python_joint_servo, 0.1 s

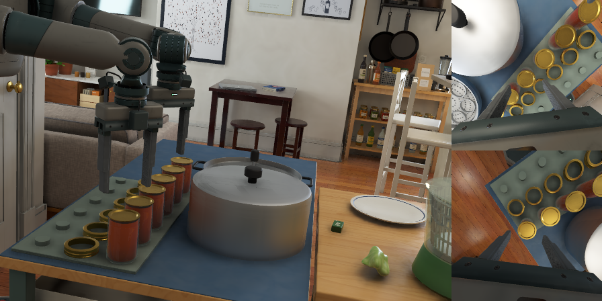R joints 88 23 -96 60 -88 84 -120, 769 -198 179, 0 0 -100, 39 92 0, 86. L joints 80 18 -81 79 79 -94 37, 686 67 180, 0 0 -100, -39 -92 0, 86. Torso joints 856. Base. Camera 1394 -1022 535, -43 87 -25, 88 46 10
right.servo_j([1.544, 0.397, -1.671, 1.050, -1.536, 1.459, -2.088])
right.gripper.move(0.086)
left.servo_j([1.396, 0.314, -1.409, 1.376, 1.383, -1.643, 0.640])
left.gripper.move(0.086)
torso.move(0.856)
base.move(0.000, 0.000, 0.000)

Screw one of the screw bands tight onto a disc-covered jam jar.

base.move(0.000, 0.000, -0.001)
